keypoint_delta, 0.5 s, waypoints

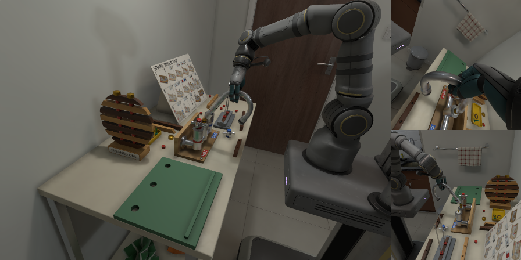R 163 269 720, 5 100 -3, -54 0 -84, 0, tips 12 35 104, 19 41 105, 5 42 104. Base. Camera 493, 3 49 87, 100 -6 0

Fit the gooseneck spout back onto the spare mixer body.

R494504503t503507498i498492497m500499500 B500500500
